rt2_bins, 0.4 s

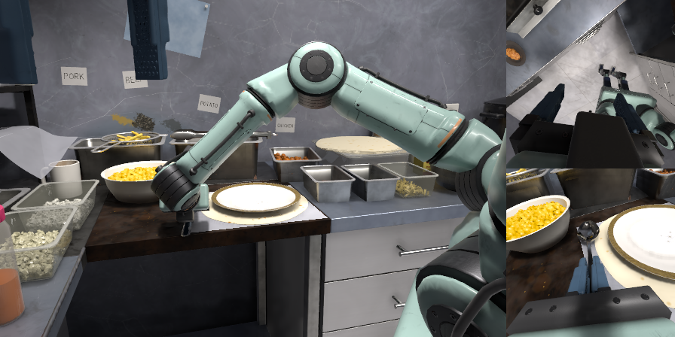R 552 -132 923, 51 -72 -47, -81 -59 0, 11. L 242 300 1222, 0 0 -100, 0 -100 0, 94. Camera 8 468 1214, 51 -82 -25, -85 -53 -2

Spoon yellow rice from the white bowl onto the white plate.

0 126 126 139 131 130 129 254 128 128 128 128 128 128 0
